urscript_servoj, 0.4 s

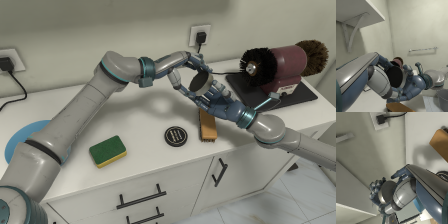R joints 48 37 117 111 138 -12 -106, 557 89 212, 16 73 66, 78 32 -54, 53, tips 16 -2 123, 21 91 122, 5 40 110, -12 85 120, -28 102 98. L joints 100 65 84 94 152 56 123, 549 108 226, -15 -75 -65, -61 59 -53, 62, tips 15 -9 123, 21 -86 123, 4 -86 123, -12 -80 119, -28 -82 106. Torso joints 697. Camera 114 260 610, 65 -11 -75, -12 -99 5
servoj([0.8312, 0.6530, 2.0382, 1.9360, 2.4043, -0.2150, -1.8571]) # right
rq_move(110) # right
set_thumb([0.016, -0.002, 0.123]) # right
set_index([0.021, 0.091, 0.122]) # right
set_middle([0.005, 0.040, 0.110]) # right
set_ring([-0.012, 0.085, 0.120]) # right
set_little([-0.028, 0.102, 0.098]) # right
servoj([1.7389, 1.1331, 1.4602, 1.6490, 2.6523, 0.9712, 2.1385]) # left
rq_move(85) # left
set_thumb([0.015, -0.009, 0.123]) # left
set_index([0.021, -0.086, 0.123]) # left
set_middle([0.004, -0.086, 0.123]) # left
set_ring([-0.012, -0.080, 0.119]) # left
set_little([-0.028, -0.082, 0.106]) # left
set_torso([0.697])

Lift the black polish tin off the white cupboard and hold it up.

rq_move(184) # right
set_thumb([0.018, 0.021, 0.124]) # right
set_index([0.021, 0.076, 0.124]) # right
set_ring([-0.013, 0.068, 0.119]) # right
rq_move(125) # left
set_thumb([0.017, -0.046, 0.112]) # left
set_index([0.020, -0.062, 0.121]) # left
set_middle([0.005, -0.071, 0.121]) # left
set_ring([-0.012, -0.076, 0.119]) # left
set_little([-0.028, -0.082, 0.107]) # left
